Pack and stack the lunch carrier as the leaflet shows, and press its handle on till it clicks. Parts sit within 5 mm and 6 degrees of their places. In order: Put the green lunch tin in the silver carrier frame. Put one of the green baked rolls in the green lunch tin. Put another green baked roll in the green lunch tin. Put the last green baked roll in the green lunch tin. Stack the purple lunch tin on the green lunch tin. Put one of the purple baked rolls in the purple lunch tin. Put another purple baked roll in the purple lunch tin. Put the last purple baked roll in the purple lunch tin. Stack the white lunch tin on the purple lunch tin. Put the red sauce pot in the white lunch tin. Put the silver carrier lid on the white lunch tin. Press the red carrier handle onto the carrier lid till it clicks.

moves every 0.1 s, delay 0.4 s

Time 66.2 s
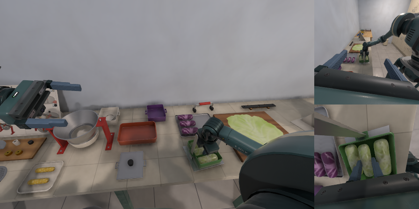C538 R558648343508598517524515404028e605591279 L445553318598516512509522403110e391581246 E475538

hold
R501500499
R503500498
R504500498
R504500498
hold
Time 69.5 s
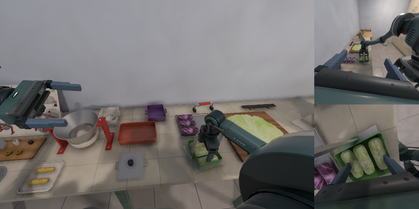C538 R559646341504600499504499400095e602593282 L445553318598516512509522403110e391581246 E475538

R498502496
hold
hold
hold
R499501496
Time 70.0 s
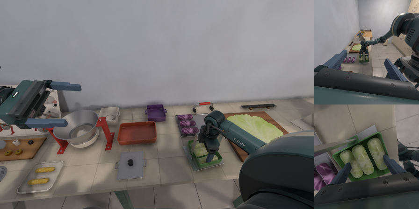C538 R559646340504600499504499400095e602593281 L445553318598516512509522403110e391581246 E475538

hold
R499501496499500500500
hold
R500501496
hold
hold
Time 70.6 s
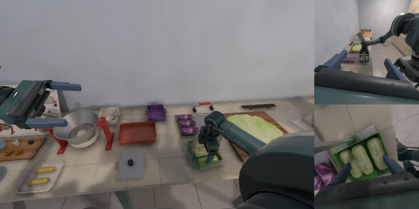C538 R559646339504600499504499400094e602593281 L445553318598516512509522403110e391581246 E475538

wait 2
R500499499
R500497501499500500460
R500494500499500500460
R500493498498500500460
R501494493497499500460
R502496489496496500460
R503498487495494500460
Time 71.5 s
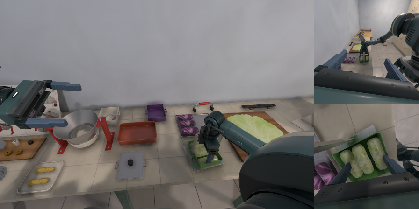C538 R559646340504600499504499400095e602593281 L445553318598516512509522403110e391581246 E475538

R503500488495493500467
R502502489495493500500
R502504490495494500500
R501504494497496500500
R501504497
